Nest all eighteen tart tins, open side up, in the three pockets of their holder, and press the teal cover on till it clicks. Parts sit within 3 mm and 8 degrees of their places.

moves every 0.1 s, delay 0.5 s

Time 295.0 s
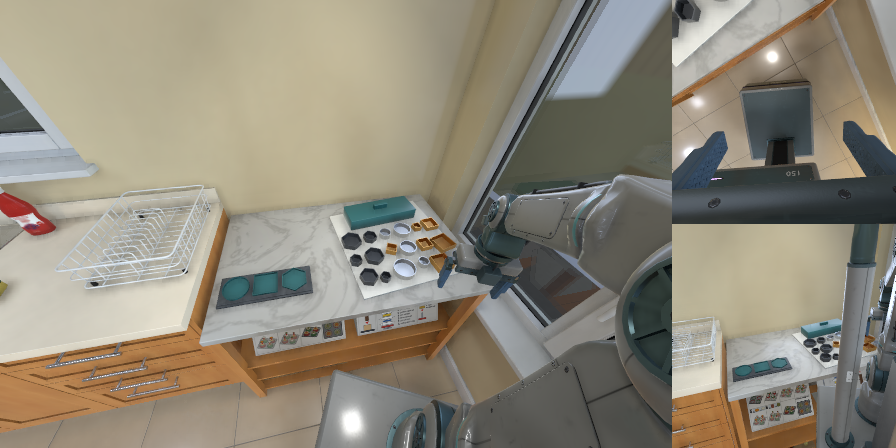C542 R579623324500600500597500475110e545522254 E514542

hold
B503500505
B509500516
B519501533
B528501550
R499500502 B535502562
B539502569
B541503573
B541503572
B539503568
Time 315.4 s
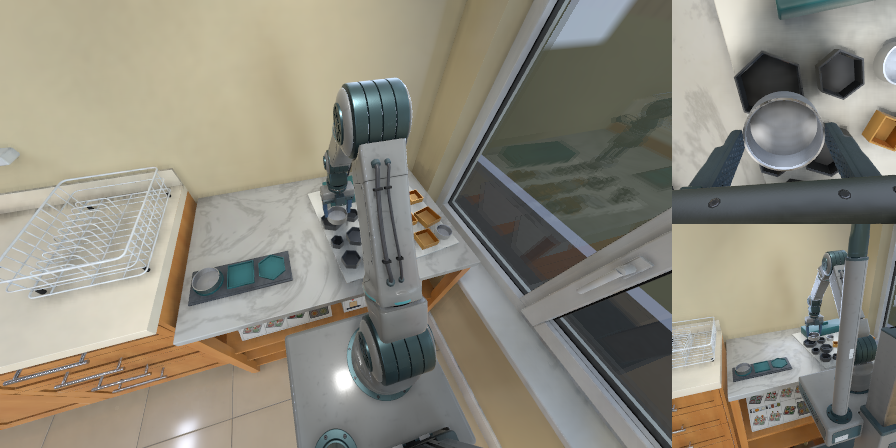C551 R498660391501600501597499526076e512540330 E485551

R449500471
R449500471
R449500472
R449499472
R449499472
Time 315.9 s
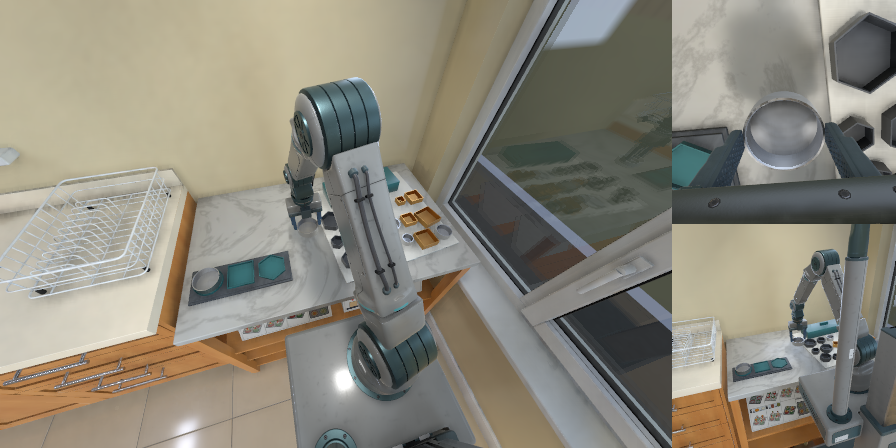C551 R471660377501600500597499526076e500538322 E485551

R448499471
R448500472500500501500
R449500471
R449500472
R449500471e472513485
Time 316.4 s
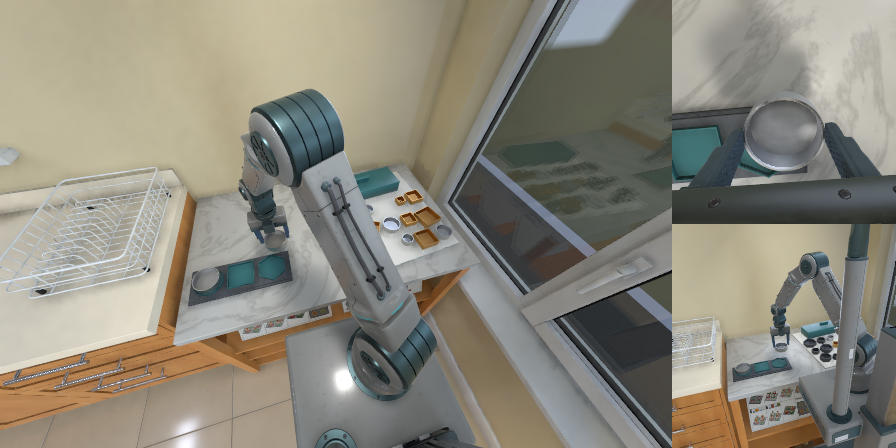C551 R444660362501600500597499526076e487539315 E485551

R449501472e471515485
R450502472
R452504474
R462508479
R474510486
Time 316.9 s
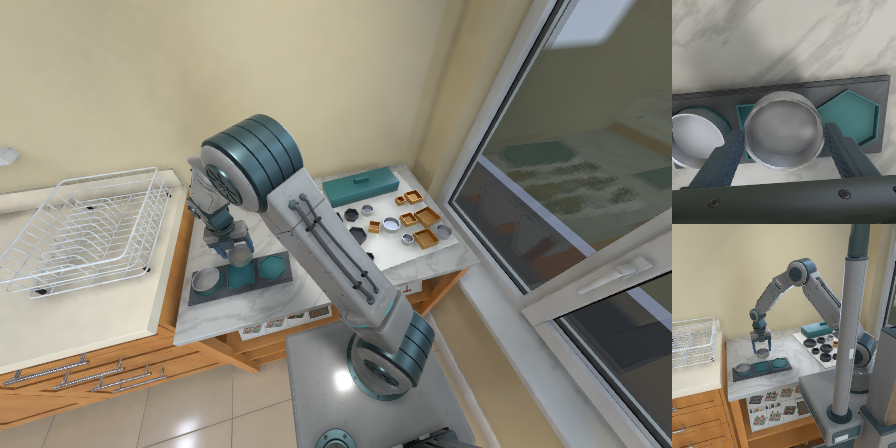C551 R417660347500600500597500526076e474544309 E485551

R488507493
hold
hold
hold
hold
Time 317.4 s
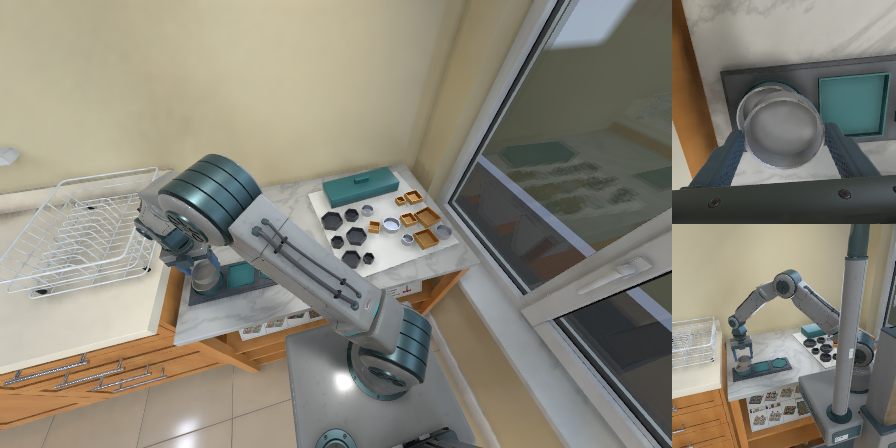C551 R394663334501600500597499526076e460553302 E485551

hold
R500505500
R500512501
R500516501
R500516500
R500515499
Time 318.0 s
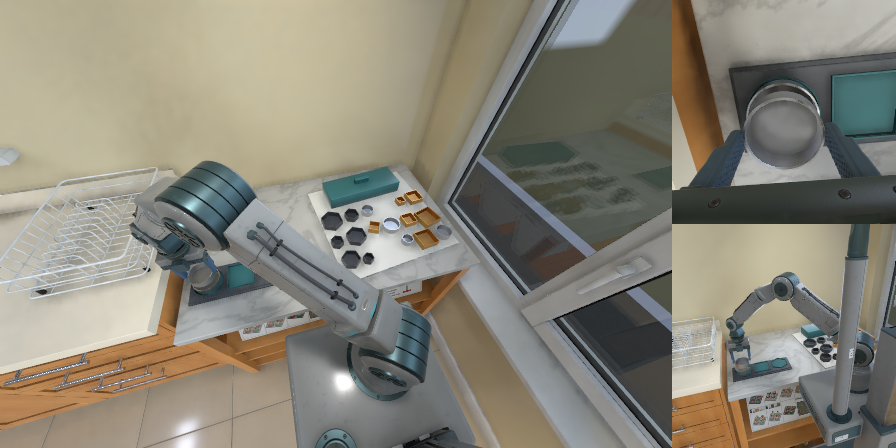C551 R392664333500600500597500526076e458555302 E485551

R500513500
R500507500
hold
hold
hold
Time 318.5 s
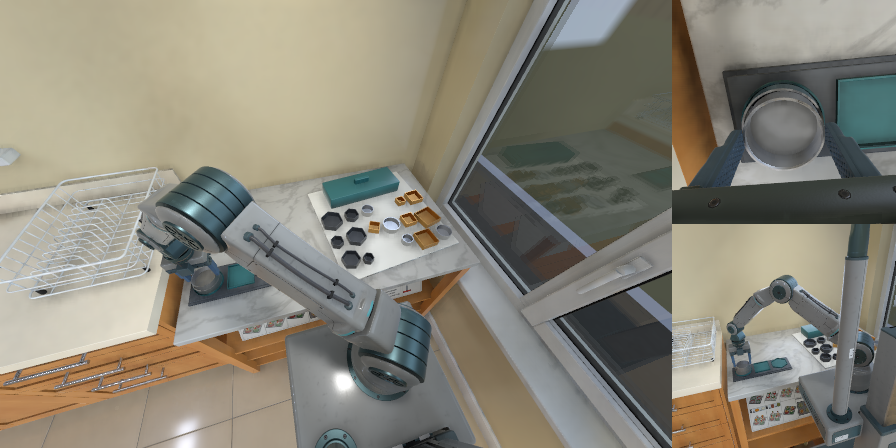C551 R391671333500600500597500526076e455558302 E485551

R500500500500500500510
R500500500500500500508
hold
hold
hold
hold
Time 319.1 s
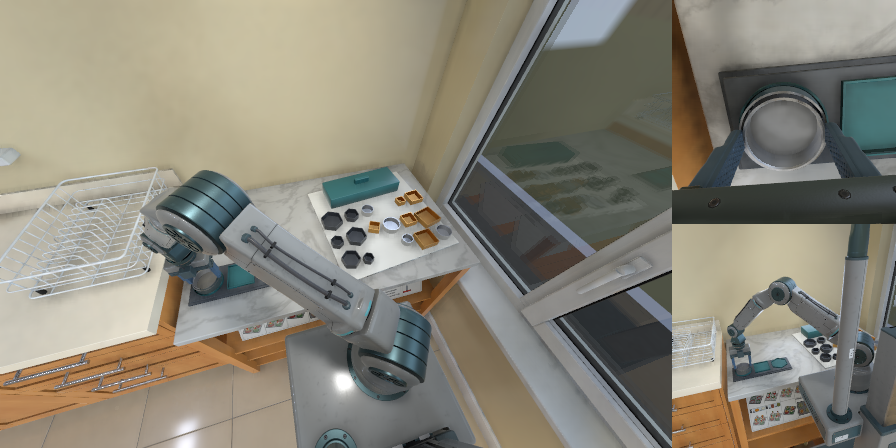C551 R391674333500600500597500526076e454560303 E485551

R504490501500499500500
R509481504
R526480510500498500500
R542487516500497500500
R552493520500496500500
R554497520500496500500
R554499520500496499500
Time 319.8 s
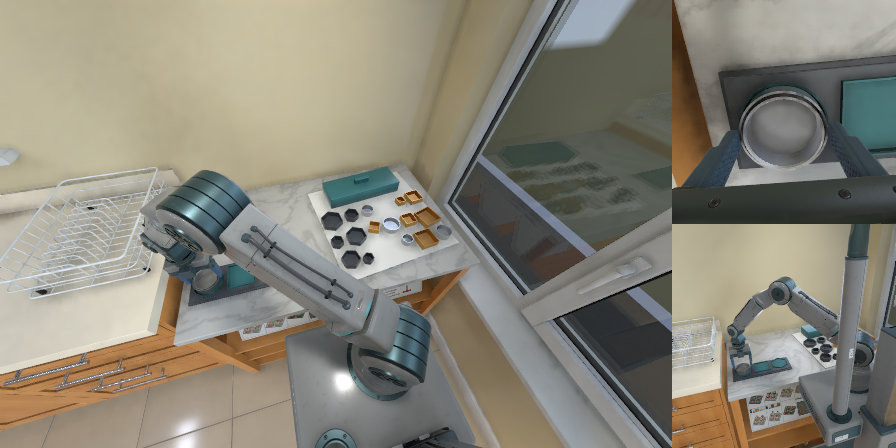C551 R392673333500600500596500527084e455559303 E485551

R554500520500496499500
R555500520500497500500
R555500520500497500500
R554500521500497499500
R554500521500496499500
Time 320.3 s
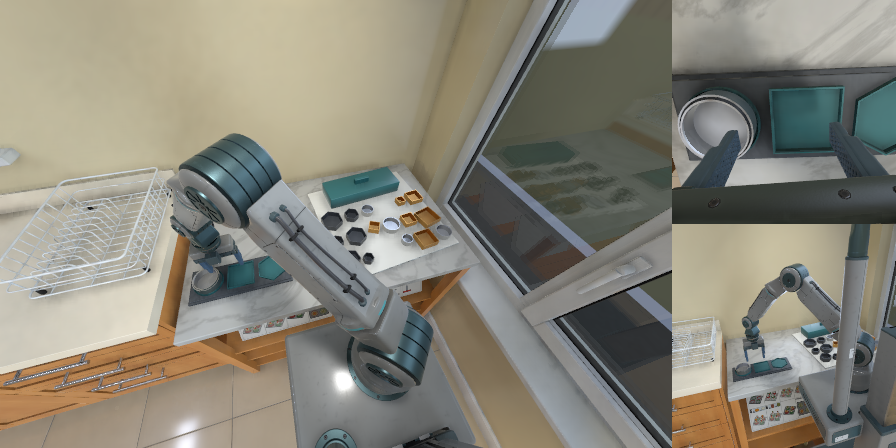C551 R412667341499600501595500532084e468547306 E485551

R554500520499496500500
R554499520500497500500
R554500520500497499500
R554500520500496499500
R554500521500496500500
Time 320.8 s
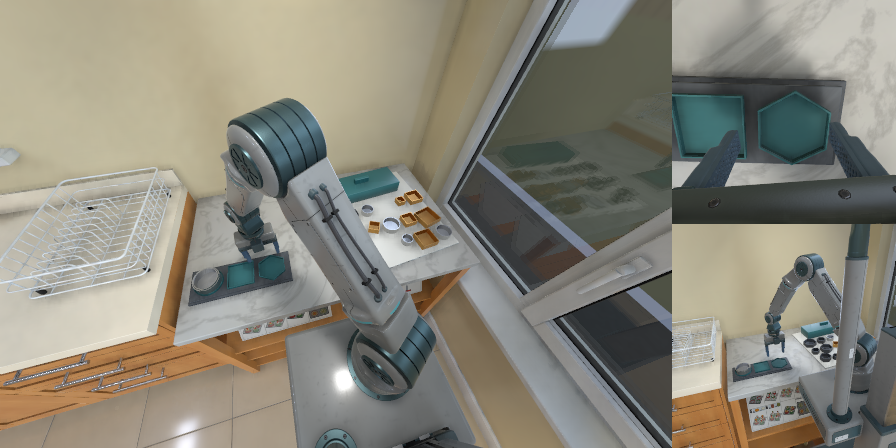C551 R441666351500600501593500538084e483540312 E485551

R555500521500497500500
R554500521500497500500
R554500520500496499500
R554500520500496499500
R554500520500497500500
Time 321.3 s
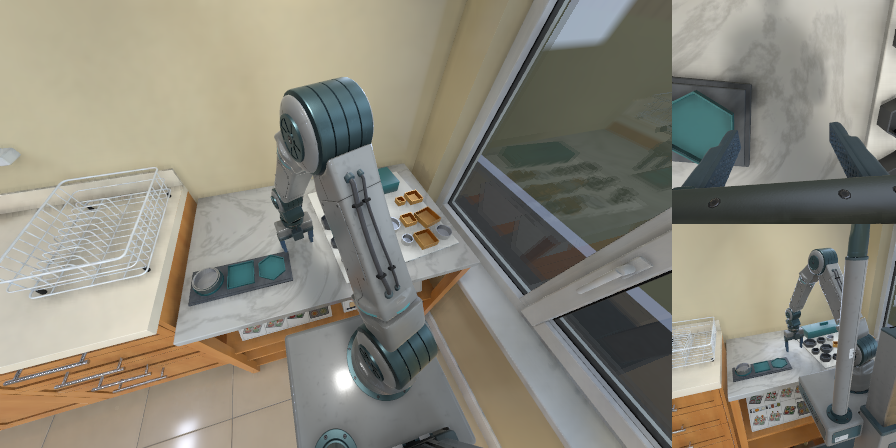C551 R469666362500600500590500544084e498536318 E485551

R554500521500497500500
R555500521500497499500
R554499520500496499500
R554500520500496500500
R554500520500497500500
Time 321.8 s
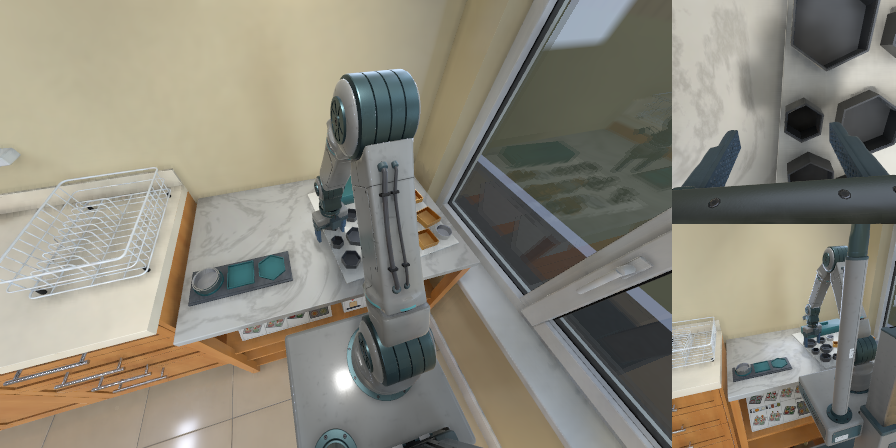C551 R498666372500600500587500550084e513535324 E485551

R554501520500497500500
R553503520501496499500
R551505519501497499500
R540509515500498500500
R527511510500498500500
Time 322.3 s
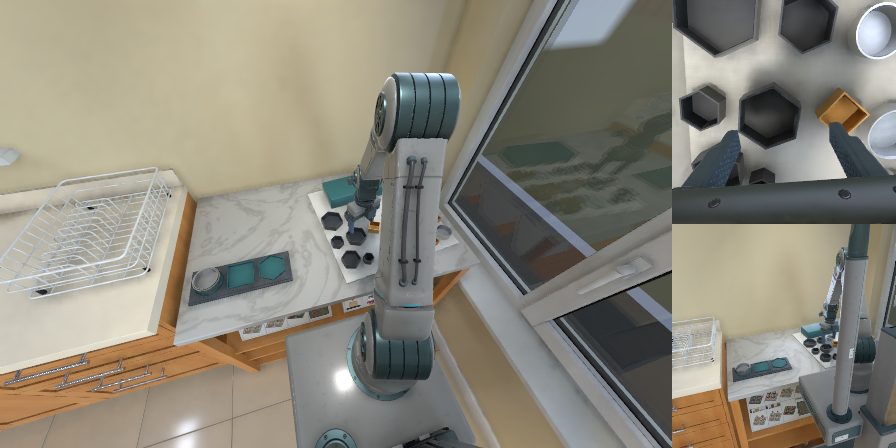C551 R526666383500600500583500556084e528538329 E485551

R513508505
hold
hold
hold
R500506499500500500494
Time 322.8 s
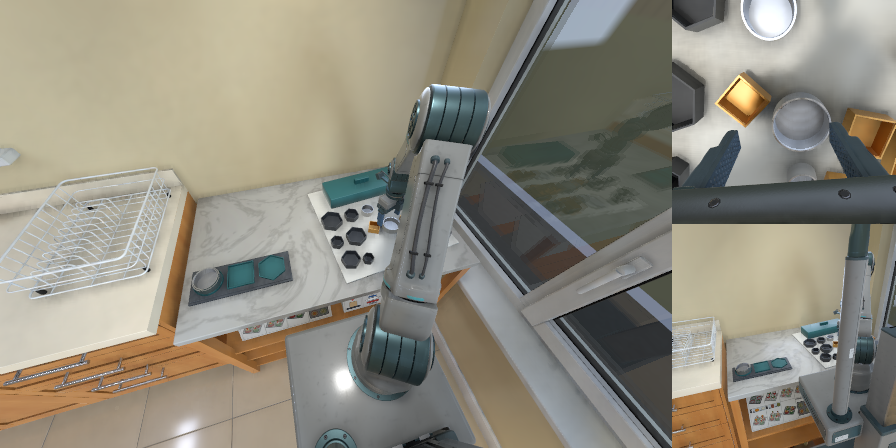C551 R552669393500600500580500560084e542544335 E485551

R500512499
R500516499
R500514500
R500508499
R500503500
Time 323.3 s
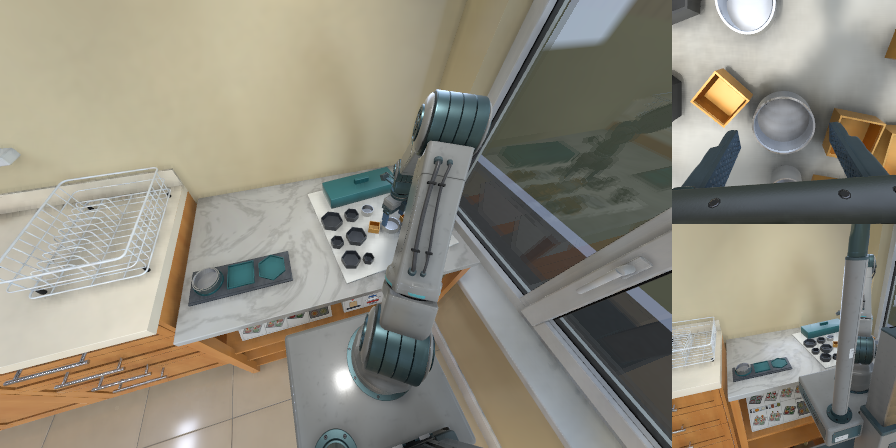C551 R556671394500600500579499561084e545546336 E485551

hold
hold
R500500500500500500485
hold
hold
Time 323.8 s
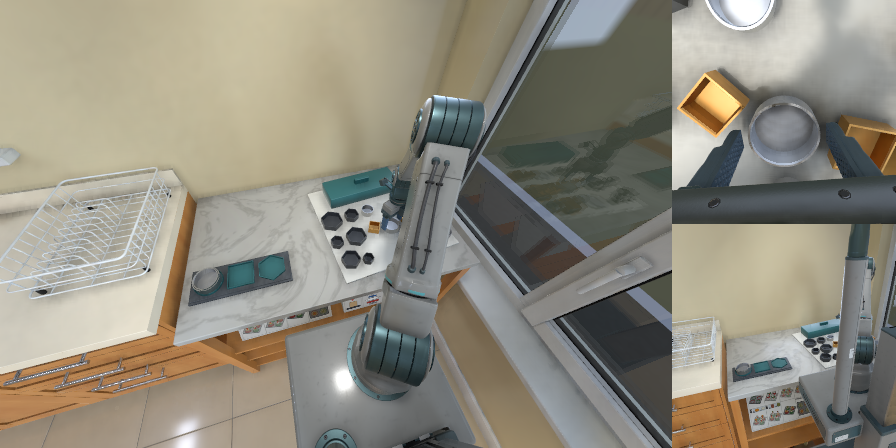C551 R556677394500600500579500561078e545549339 E485551

hold
hold
hold
R500489500
R498477499
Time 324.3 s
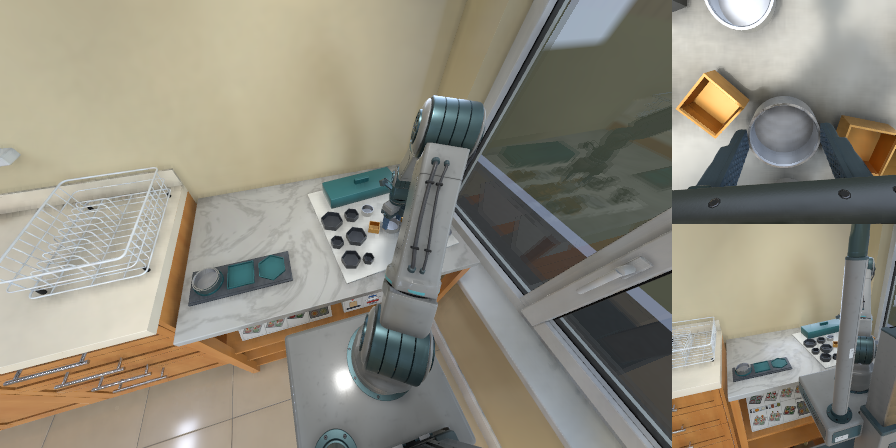C551 R556677394500600500579500561067e545549339 E485551

R489466495
R477463491500501500500
R463470487500503500500
R453482483500504500500
R448491481499503500500
R447495480499503500500
R447498480500504500500
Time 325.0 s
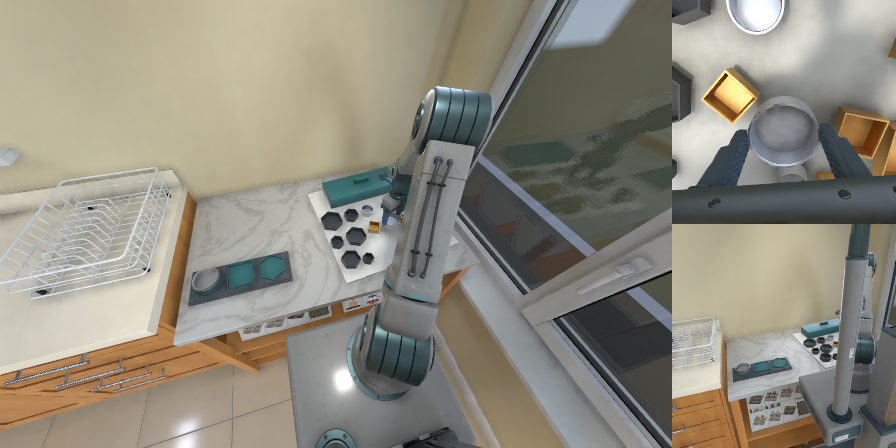C551 R553667392500600500579499561067e543544335 E485551

R448500480500504501500
R448500480500503501500
R448500480500503500500
R447500481500503500500
R446500481500504500500
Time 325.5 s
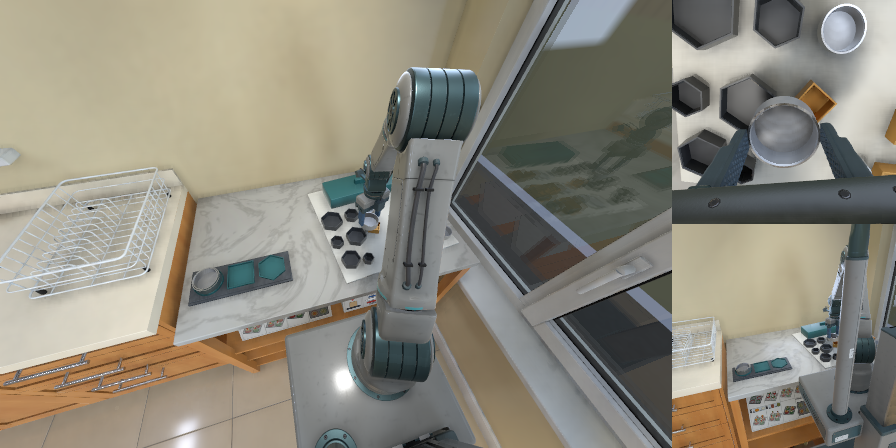C551 R528659383501600500583499556067e530535325 E485551

R447500481500504501500
R447500480500503501500
R448500480499503500500
R448500480499504500500
R447499481500504501500
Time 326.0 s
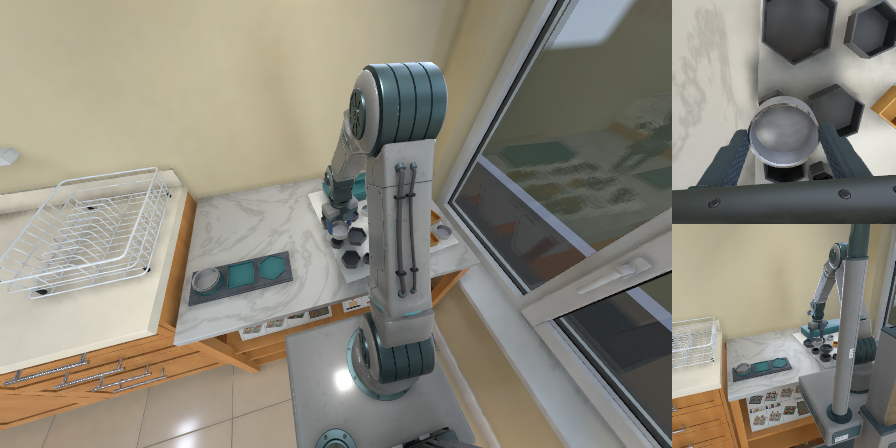C551 R500660373501600501586499550067e517532320 E485551

R447499480500503501500
R447499480500503500500
R447500481500504500500
R448500481500504500500
R448500480500503501500
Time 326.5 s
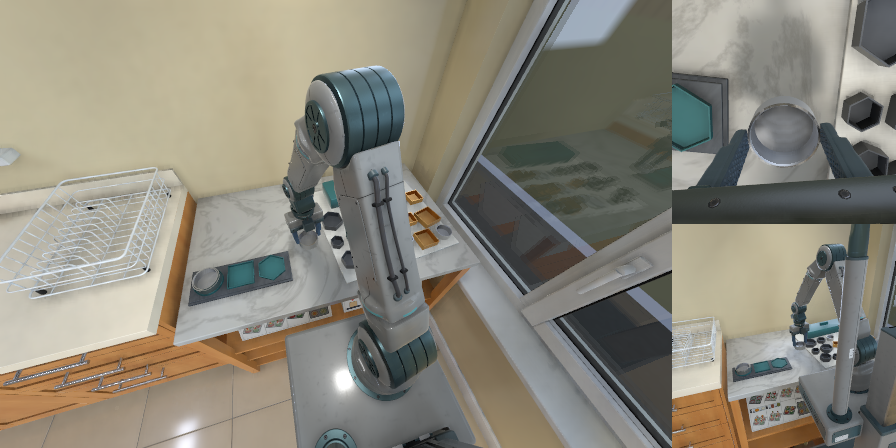C551 R472660363501600500590500544067e504533316 E485551

R447500480500503501500
R447499480500503501500
R448499481500504500500
R448500481500504500500
R448500481500503500500
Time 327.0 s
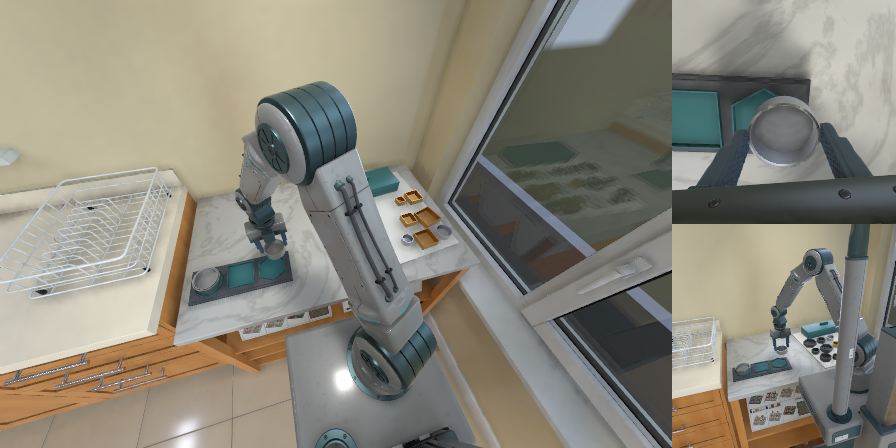C551 R445660353501600500592499538067e491536312 E485551

R448501480500503501500
R449502481500504501500
R451504482500504501500
R461508486
R474510490500502501500
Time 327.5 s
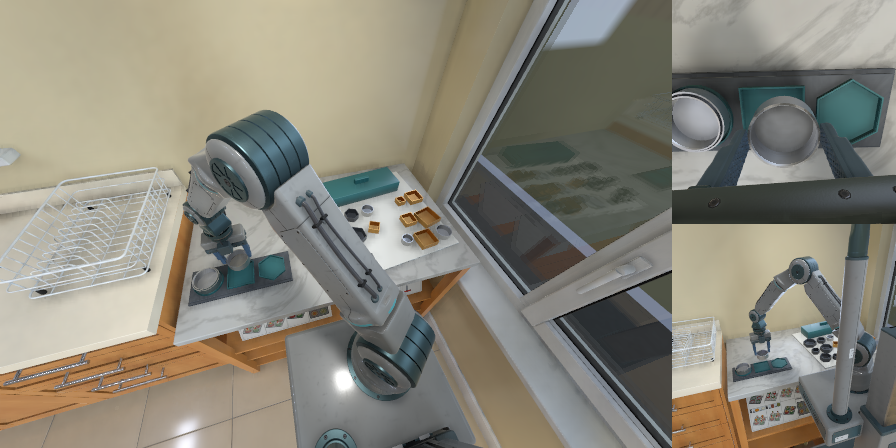C551 R417660342501600500595499532067e476542309 E485551

R488507496
hold
hold
R501499500
hold
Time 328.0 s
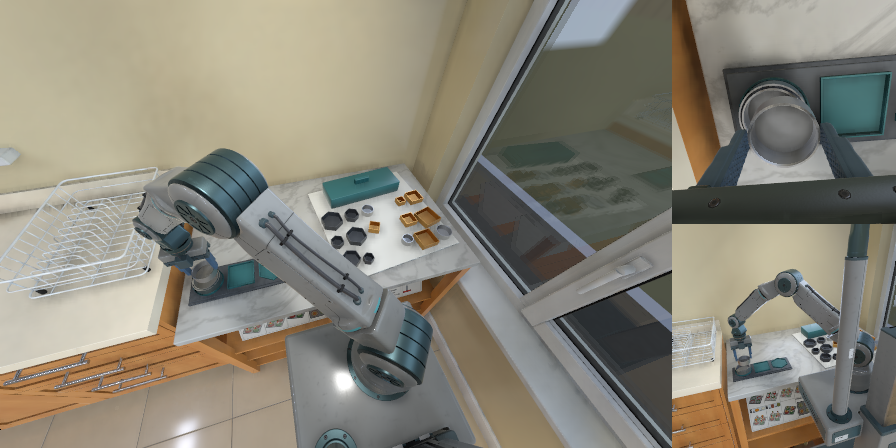C551 R393662334500600500596500527067e461553305 E485551

hold
R501506499
R501512499
R500516500
R500515500
R500514500
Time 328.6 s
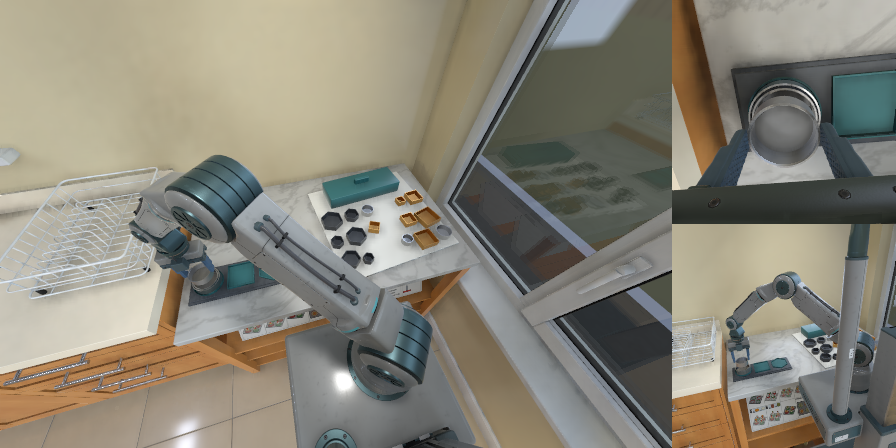C551 R391664333499600500597501526067e459555305 E485551

R500513500
R500508500
hold
hold
hold
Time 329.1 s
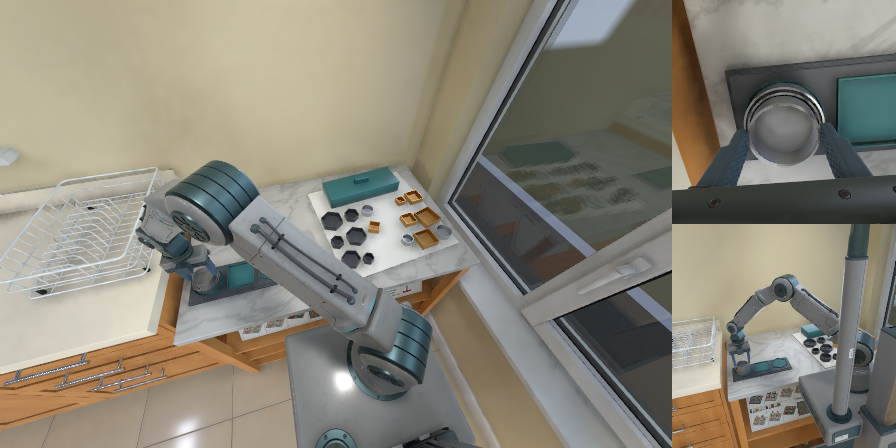C551 R391670333500600500597500526067e457558305 E485551

R500500500500500500510
R500500500500500500508
hold
hold
R501500500
hold
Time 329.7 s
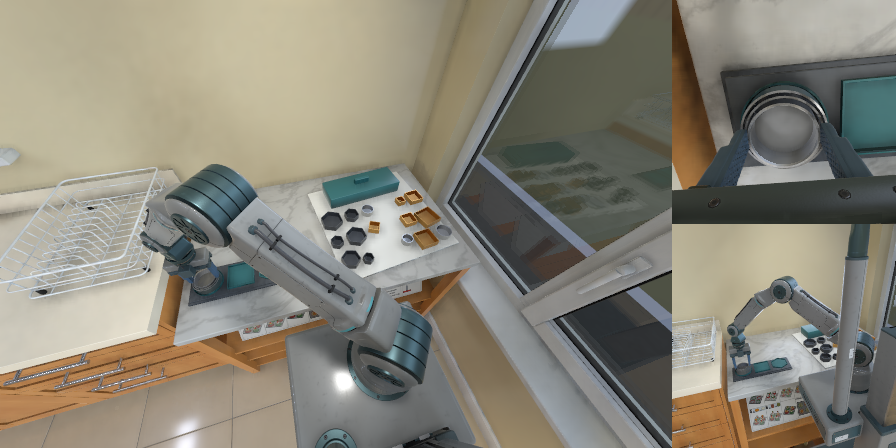C551 R391673333499600500597501526067e456560306 E485551

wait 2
R502490502500500500516
R507481505500499500500
R522480514
R537488523500499499500
R546493530500499499500
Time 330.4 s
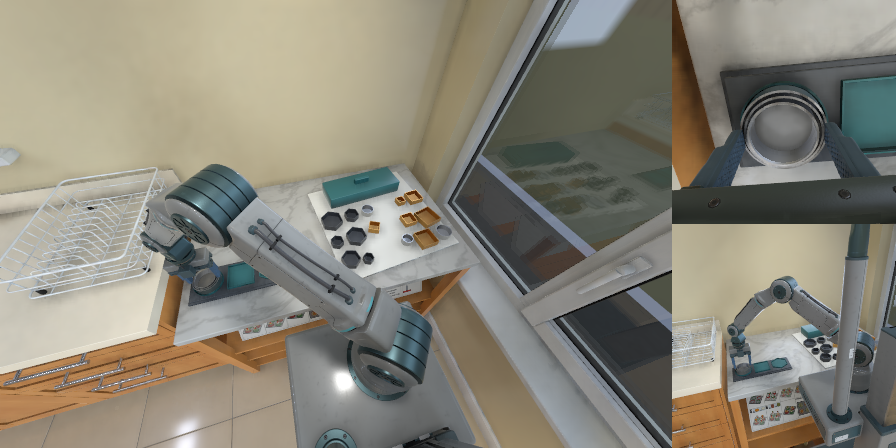C551 R391673333499600500597501526075e456560306 E485551

R548497531500499500500
R548498531500498500500
R548499531
R547500531
R547500531500499500500
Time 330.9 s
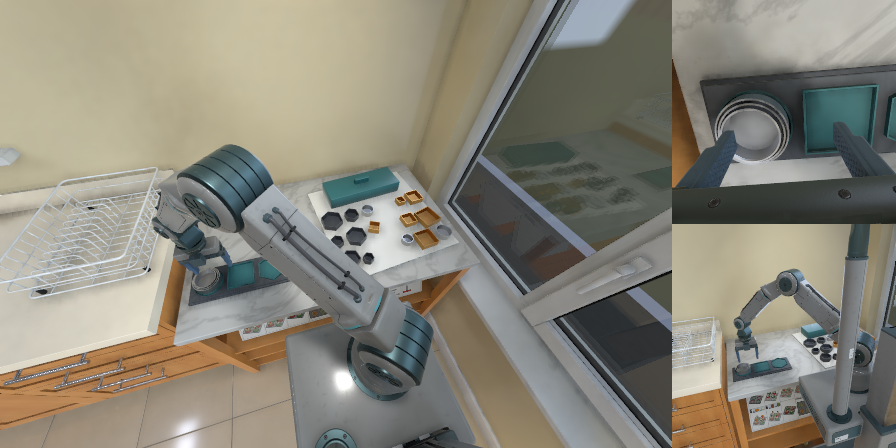C551 R402666340500600500596500527091e462553308 E485551

R548500531
R548500532500499500500
R548500532500499499500
R548500531500498499500
R548500531
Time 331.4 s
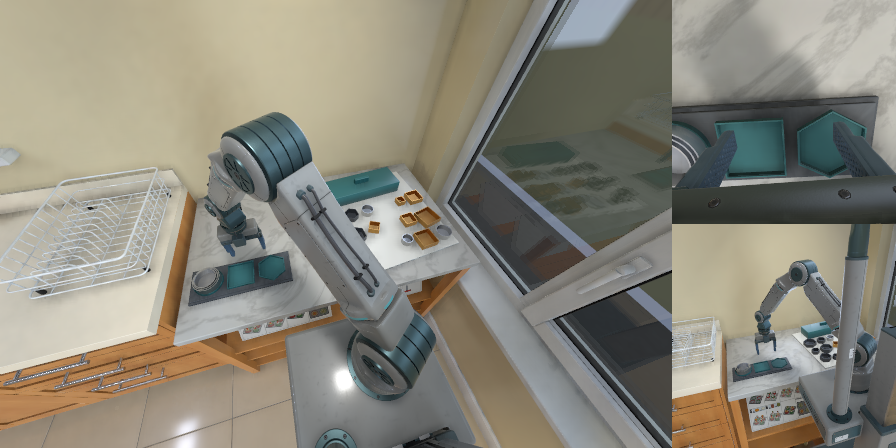C551 R427666356500600500596500529091e476546316 E485551

R548500531501499500500
R548500531501499500500
R547500531500499500500
R548500531500499500500
R548501531500499499500
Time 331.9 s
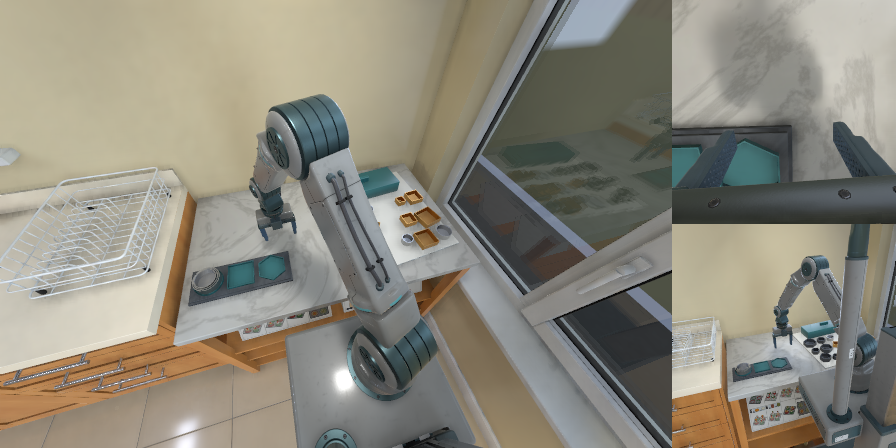C551 R452666372500600500595500532091e489543324 E485551

R547503531500499499500
R543507529500499500500
R534511522500499500500
R522512514
R510509507
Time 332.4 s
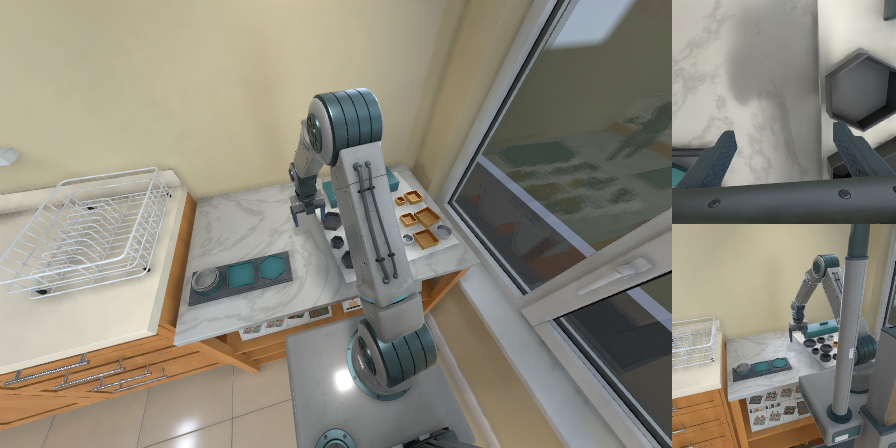C551 R477666388500600500594500534091e502543331 E485551

hold
hold
hold
hold
hold
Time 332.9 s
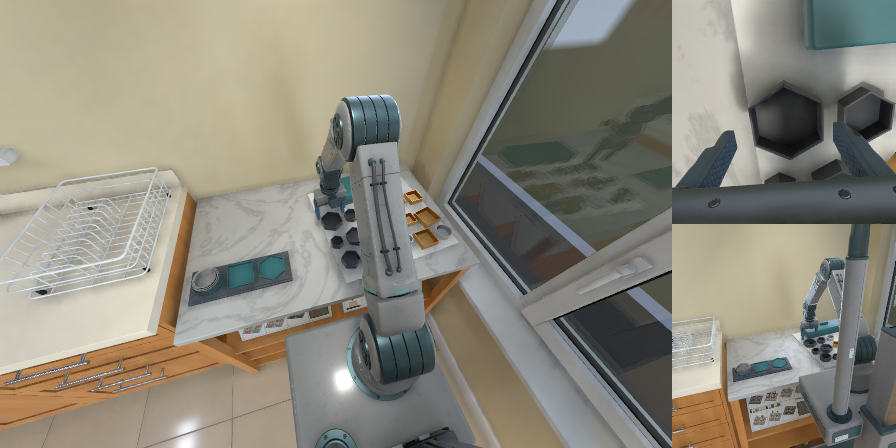C551 R495670400500600500593500536091e512548340 E485551

R500506498
R500512498
R501516498
R501514499
R500509499
hold
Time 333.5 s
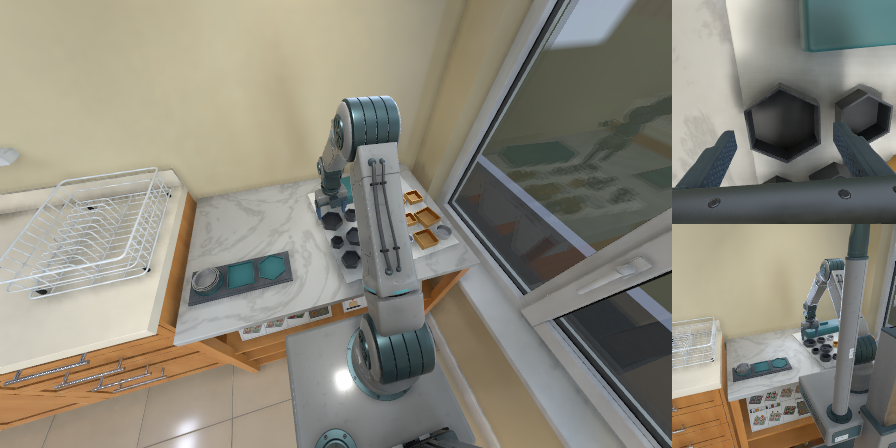C551 R495671400500600500594499535091e512549340 E485551

R500500500
hold
R500500500500500500484
R500500500
hold
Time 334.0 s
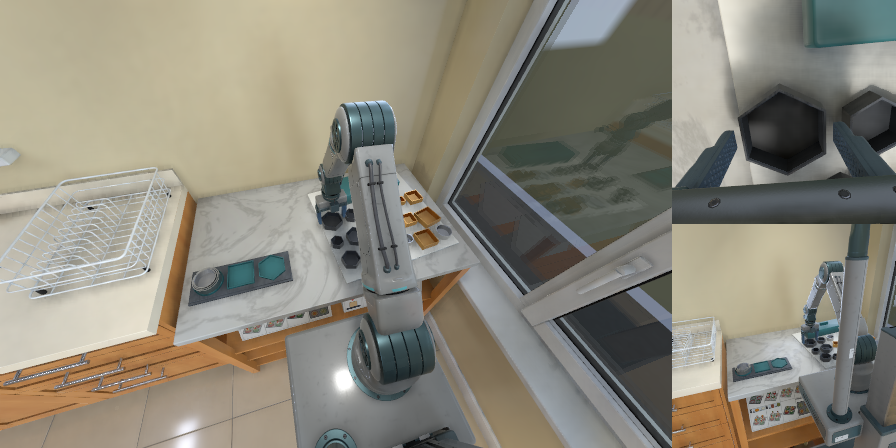C551 R495677399501600500594499535091e511552343 E485551

hold
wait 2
R500488500
R498476498
R489467488
R477468476500501500500
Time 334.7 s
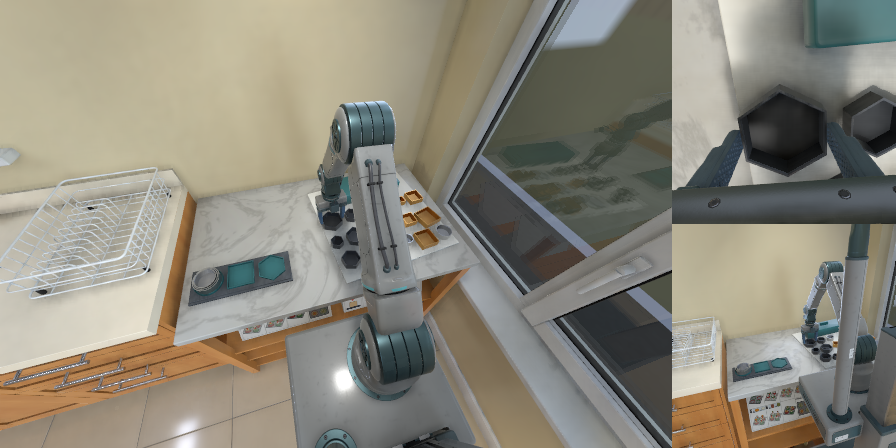C551 R495677399501600500594499535080e511552343 E485551

R466476467500502500500
R461487461500502500500
R459495459500502500500
R459498459500502500500
R459499458499502500500
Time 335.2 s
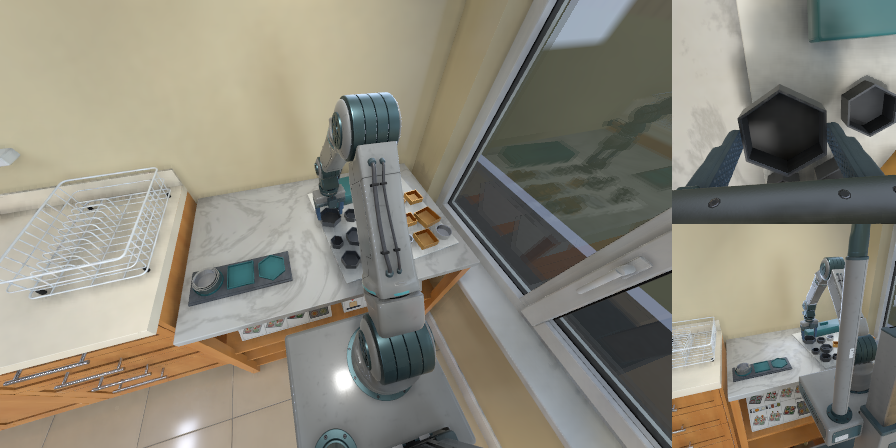C551 R492667396500600500594500535080e511547338 E485551

R458499458499502501500
R458500459500502501500
R459501458500502500500
R459503459500502500500
R461504461500502500500
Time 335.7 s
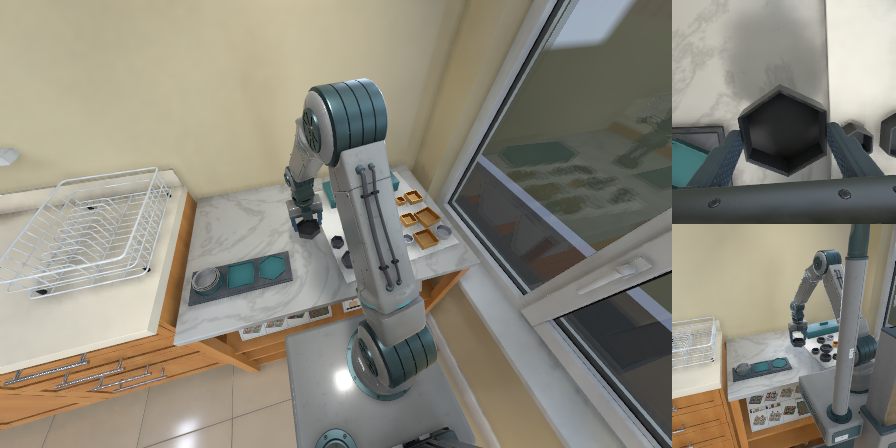C551 R472662376501600501595499532080e502538325 E485551

R470507469500502500500
R479510479
R490508490
hold
hold
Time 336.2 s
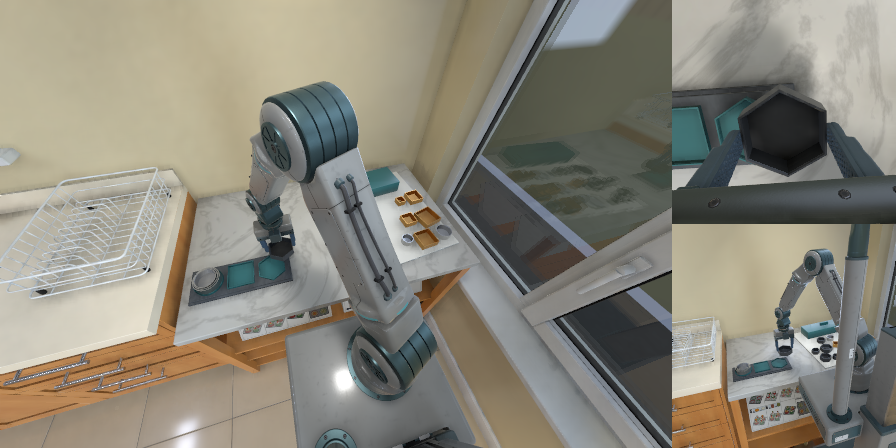C551 R450663354500600501596500528080e491536314 E485551

R500499500
R500500500
R500505499
R501511499
R501514499
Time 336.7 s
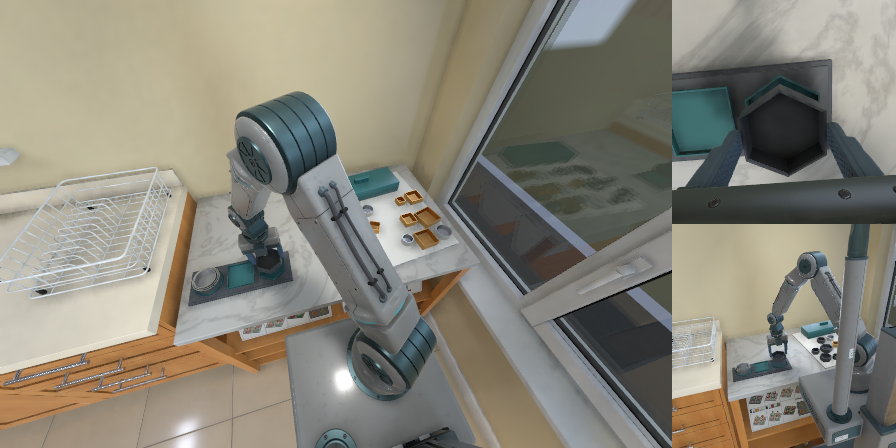C551 R443666347500600501596499526080e485538311 E485551

R500515500
R500514500
R500513500
R501507500
R501502500
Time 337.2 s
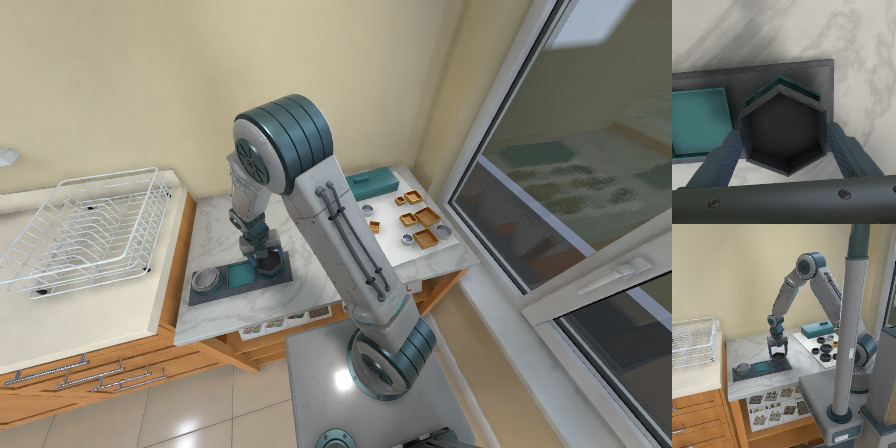C551 R443669346500600501596499526080e484539312 E485551

hold
hold
R500500500500500500510
R500500500500501501507
hold
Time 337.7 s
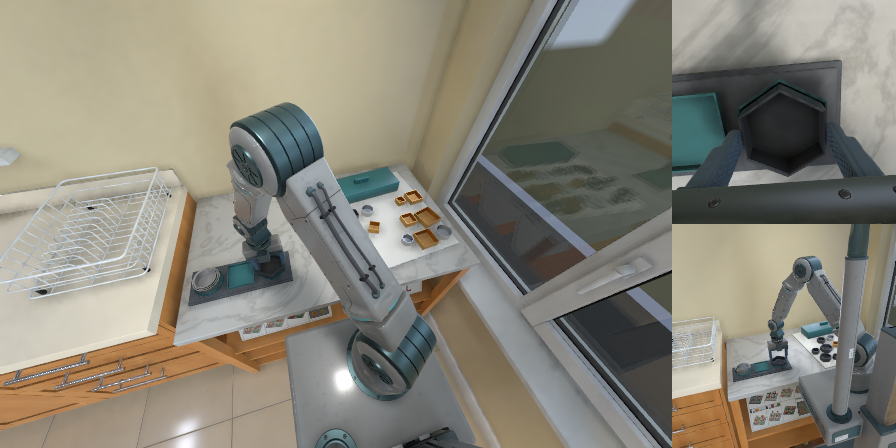C551 R443675346500600501596499526080e480542315 E485551

R500500500500500500500
hold
hold
hold
hold
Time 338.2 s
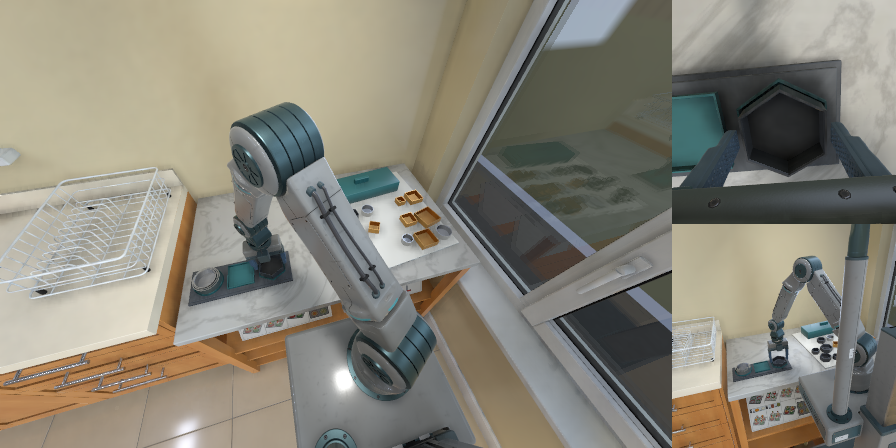C551 R443675346500600501597500526087e480542315 E485551

hold
R502490500
R506481502
R521479509500499500500
R537485517500498500500
R547491522
R550495522500498500500
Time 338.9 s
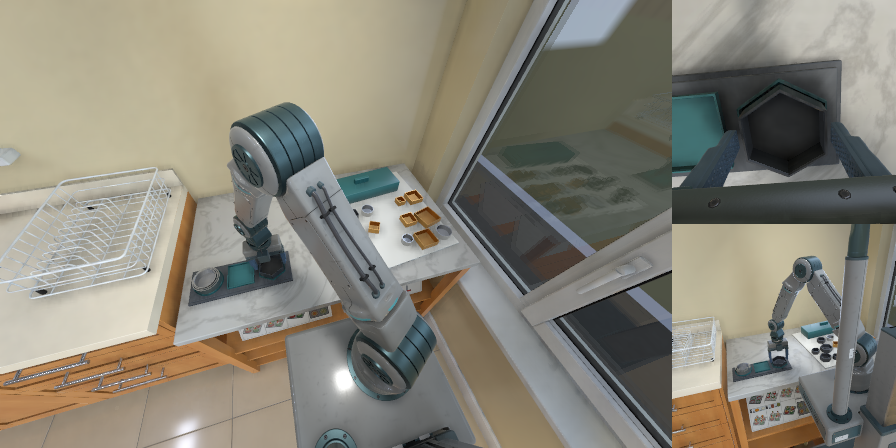C551 R443675346500600501597500526087e480542315 E485551

R550498522
R550500522500498499500
R550500522
R550500522500499500500
R550500522500499500500
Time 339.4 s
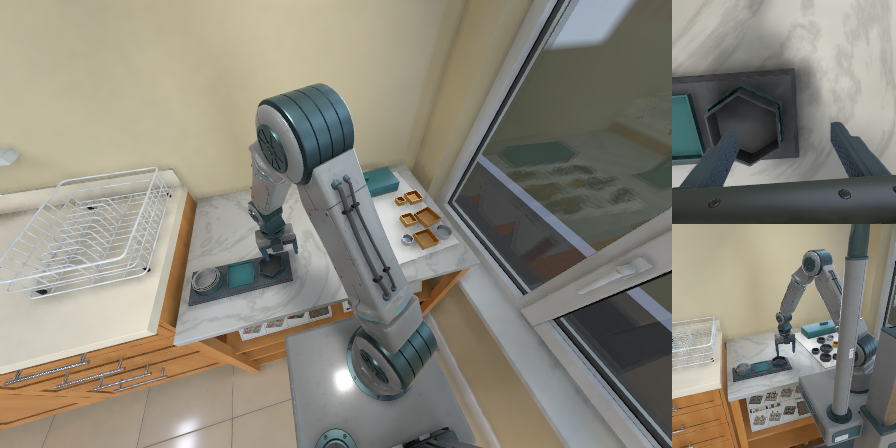C551 R456667352500600501596500528087e491536314 E485551

R550500523500498499500
R550500523500498499500
R550501522
R549503521500499500500
R546505520500498500500
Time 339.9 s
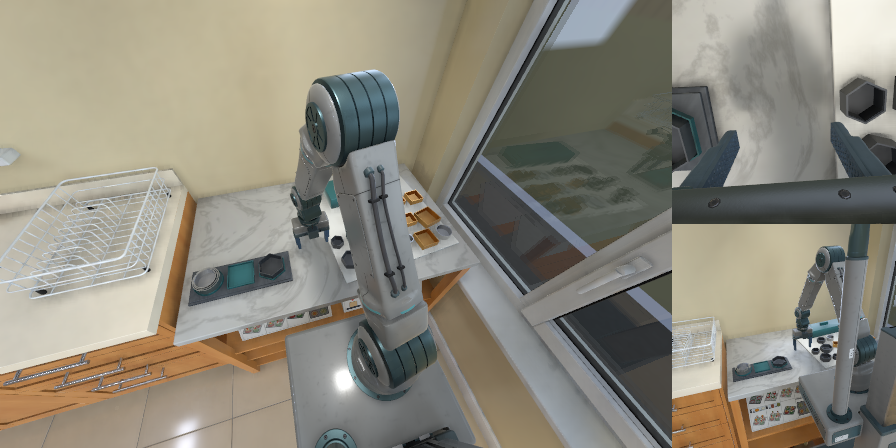C551 R482667364500600501595500531087e506534320 E485551

R536508516
R524510511
R511507505
hold
R500500500
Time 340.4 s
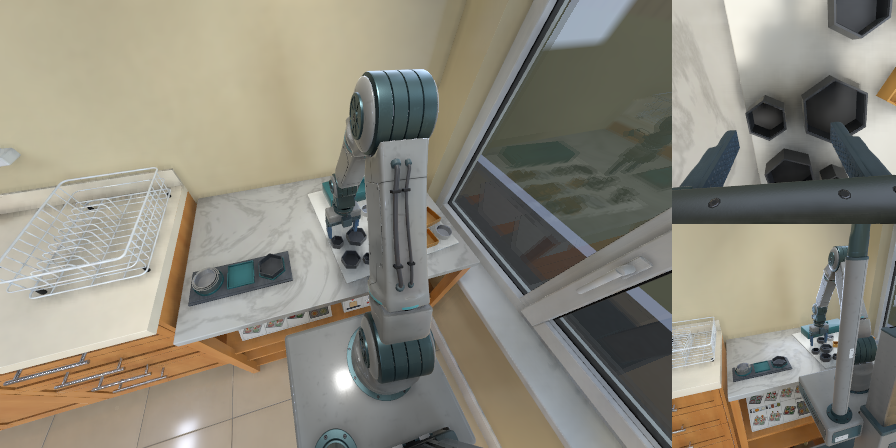C551 R508667375500600500594500533087e519536326 E485551

hold
R500501500500499500495
R500506499
R501512498
R500515498
